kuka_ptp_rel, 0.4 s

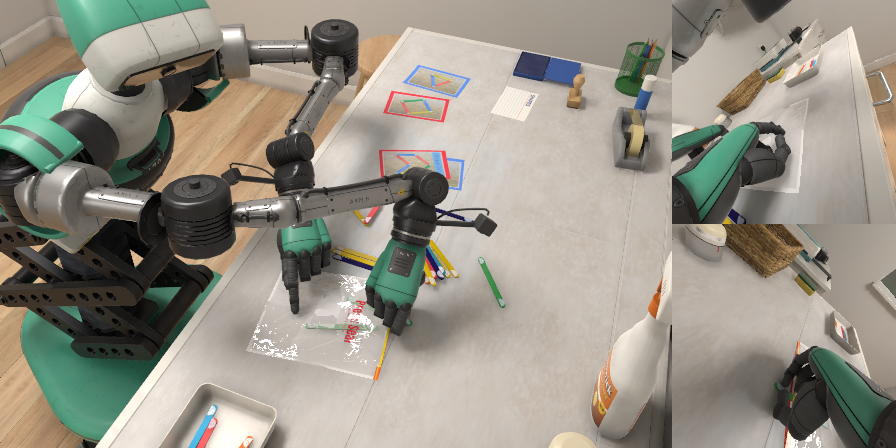R joints 123 3 -100 44 72 -112 125, 704 -115 -2, -1 0 -100, 0 -100 0, 0, tips 18 36 106, 19 55 108, 7 44 67, -10 42 59, -22 41 54. L joints 118 32 -93 118 58 -45 45, 520 -104 -6, 13 -20 -97, -55 80 -24, 0, tips 32 -78 94, 29 -110 122, 6 -40 64, -10 -38 58, -22 -38 55. Torso joints 46. Camera 856 -777 821, -27 68 -68, 92 39 2

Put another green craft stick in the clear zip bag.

R: PTP_REL {A1 -0.23, A2 -0.15, A3 0.11, A4 -1.45, A5 -0.02, A6 -0.33, A7 0.22}
L: PTP_REL {A1 -0.12, A2 0.01, A3 -0.05, A4 0.01, A5 -0.17, A6 0.04, A7 0.05}
